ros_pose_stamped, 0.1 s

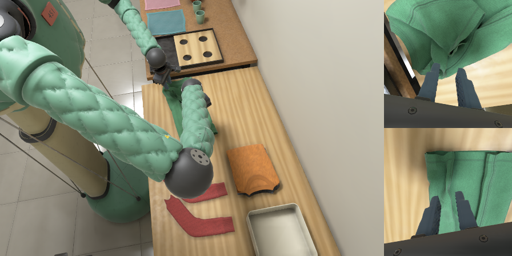R 579 -89 95, 16 4 -99, -92 -36 -16, 24. L 445 153 93, 13 14 -98, -53 -83 -18, 26. Base. Camera 486 -799 1073, 3 56 -83, 99 -16 -6
right_pose: {position: {x: 0.5793, y: -0.0886, z: 0.0950}, orientation: {x: -0.824, y: 0.561, z: -0.053, w: 0.063}}
right_gripper: {position: 0.0240}
left_pose: {position: {x: 0.4451, y: 0.1526, z: 0.0929}, orientation: {x: -0.955, y: 0.280, z: -0.041, w: 0.084}}
left_gripper: {position: 0.0259}
base: {forward: 0.0000, left: 0.0000, turn_left: 0.000}

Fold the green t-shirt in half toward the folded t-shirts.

right_pose: {position: {x: 0.5789, y: -0.0577, z: 0.0992}, orientation: {x: -0.863, y: 0.501, z: -0.040, w: 0.046}}
left_pose: {position: {x: 0.4433, y: 0.1606, z: 0.0954}, orientation: {x: -0.966, y: 0.247, z: -0.034, w: 0.065}}
base: {forward: 0.0002, left: 0.0000, turn_left: 0.000}
